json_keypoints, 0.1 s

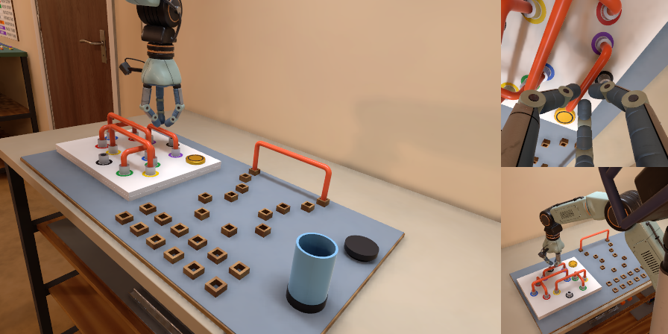R 542 180 104, 1 0 -100, 100 1 1, 12, tips 0 -14 146, 12 7 146, -12 7 146. Base. Camera 51 -501 362, 72 57 -40, 65 -75 9
{"arm": {"points": [540.4, 180.0, 224.3, 525.8, 179.6, 104.2, 557.7, 179.9, 104.5], "thumb": [0.0, -13.9, 146.0], "index": [12.1, 7.1, 145.8], "middle": [-12.1, 7.0, 145.9]}, "base": [0.0, 0.0, 0.000]}

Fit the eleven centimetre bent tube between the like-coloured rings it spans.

{"arm": {"points": [541.4, 179.9, 218.3, 530.6, 179.6, 98.2, 554.9, 179.8, 98.5], "thumb": [0.0, -10.9, 145.0], "index": [8.1, 5.1, 143.8], "middle": [-8.1, 5.0, 143.9]}, "base": [0.0, -0.1, 0.000]}
